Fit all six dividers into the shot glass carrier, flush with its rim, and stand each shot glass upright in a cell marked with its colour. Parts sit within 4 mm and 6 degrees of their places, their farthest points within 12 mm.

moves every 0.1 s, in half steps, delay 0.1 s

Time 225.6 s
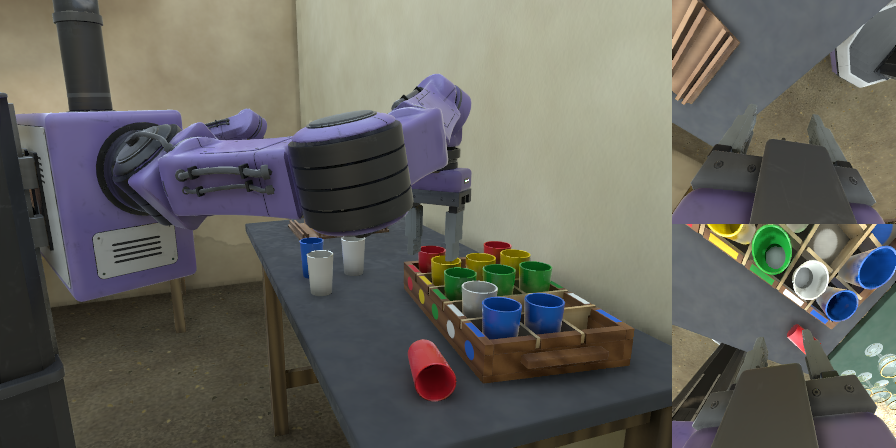C514 R537558426499600499582500443051e504515348 L441569577500600500442500418075e361532561

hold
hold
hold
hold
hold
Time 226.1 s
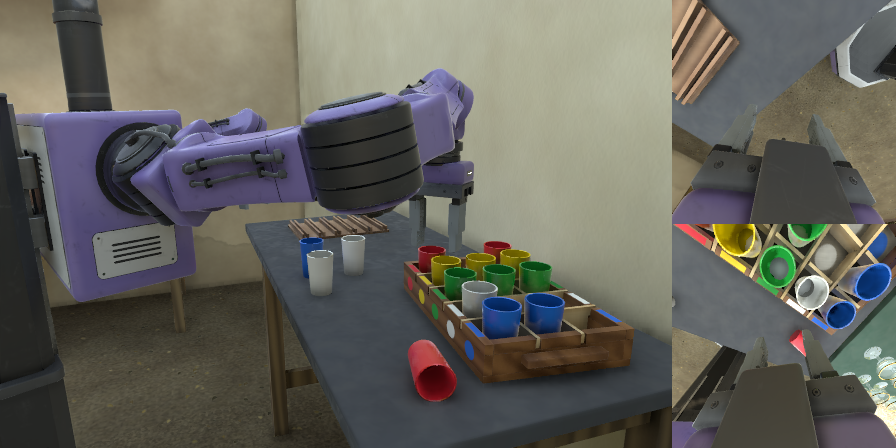C514 R538557428500600500582500443051e507512352 L441569576500600500442500418075e361532561

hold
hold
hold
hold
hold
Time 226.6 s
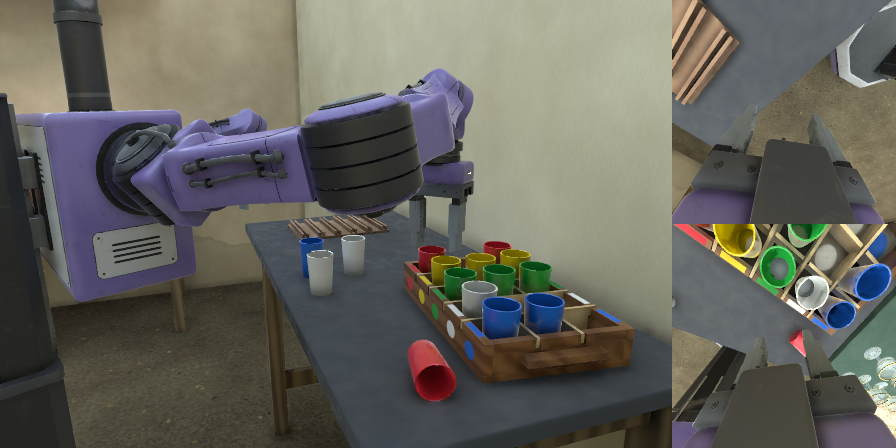C514 R538557428500600500582500443051e507512352 L441569577500600500442500418075e361532561

hold
R498504491503494498524
R496508481506488495500
R492514469514478492500
R488518457517470490500
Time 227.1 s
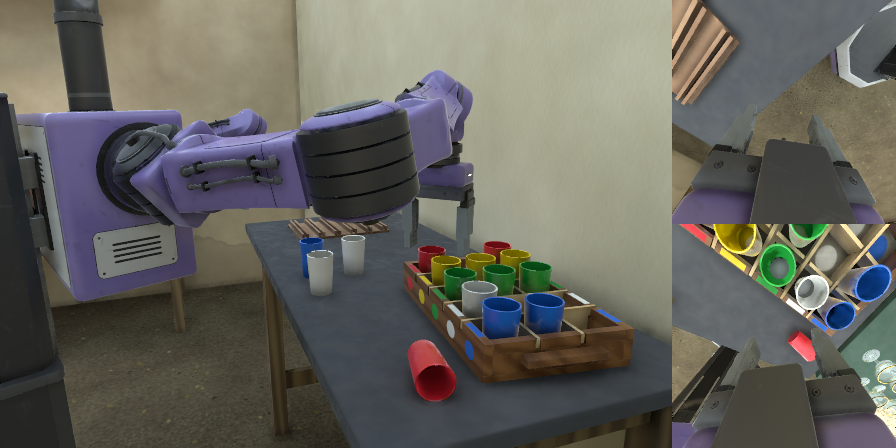C514 R538557427501600502584500446075e506513350 L441569577500600500442500418075e361532561

R488522449522464489500
R487524445523462488500
R486524443525460489500
R484524445524460492500
R484524445525460494500
